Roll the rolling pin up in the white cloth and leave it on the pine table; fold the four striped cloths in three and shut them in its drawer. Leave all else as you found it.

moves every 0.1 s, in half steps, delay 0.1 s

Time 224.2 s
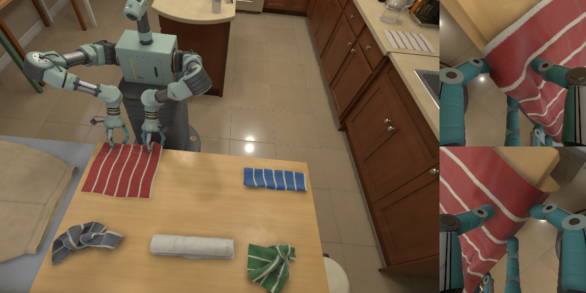C555 R389745423496585447506553585052t500466647i529517647m470517646e333656450 L434745419496585447494447415051t500534647i529483647m471483647e491652438

R500490502t500505500i495497500m504497500 L500492504t500495499i493504498m507504498
R502490502t500505500m504498500 L500490504t500499500i498501500m501501500
R502490502t500505500i495497500m504498500 Lt500496500i496502500m504502500
Rt500504500m504498500 L502490502i497502501m503502501
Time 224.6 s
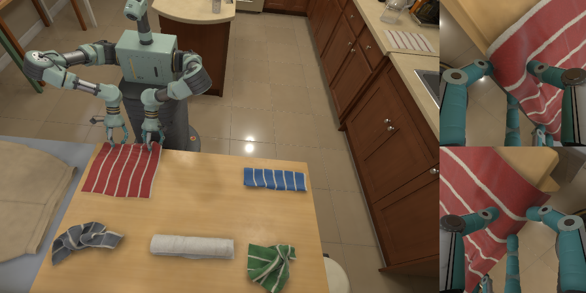C555 R389744423496585447506553585040t500473647i524514647m475514646e333655451 L434744419496585447494447415041t500529646i524486646m475486646e491651438

R500492504t500505500i495497500m504498500 L502492502t500496500i496502500
R500492504m504498500e500490504 L502490502t500496500i496502500m504502500
R500490504t500505500i495497500m504498500e502492504 L500492504t500496500i495503500m504503500
R500490502t500504500m504498500 L500490504t500496500m504503500
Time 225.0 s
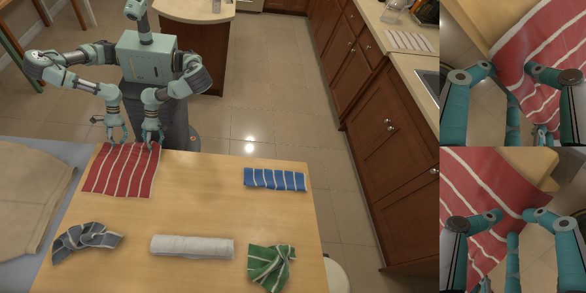C555 R389743423496585447506553585031t500477647i520511647m479512646e333654451 L434743419496585447494447415033t500525646i520488647m479488647e491650438

R502492504t500505500i495497500m504498500 Lt500496500i496503500m504503500
R502492502t500504500m504498500 L500492502t500496500i496502500m505502500
Rm504497500 L500494502t500496500m504502500
Rt500504498i495497497m504497498 Lt500498500i497502499m503501499
